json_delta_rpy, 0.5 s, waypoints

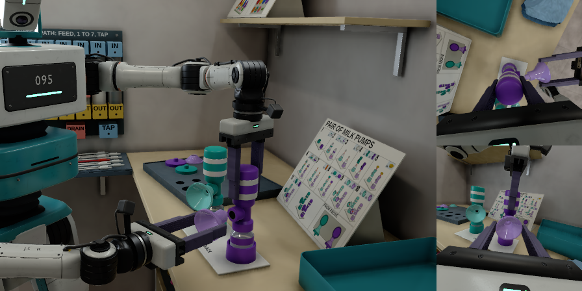R 547 61 123, 28 96 -1, 96 -28 0, 71. L 578 171 174, 0 0 -100, -27 -96 0, 59. Base. Camera 999 -733 529, -46 85 -25, 87 49 3

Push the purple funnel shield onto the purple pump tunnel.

{"right": {"position": {"x": 4.7, "y": 16.3, "z": 2.0}, "rotation": {"roll": -5.9, "pitch": 2.0, "yaw": -1.5}, "grip": 0.47}, "left": {"position": {"x": -0.2, "y": -1.0, "z": -12.0}, "rotation": {"roll": -0.1, "pitch": 0.2, "yaw": 0.0}, "grip": 0.36}}
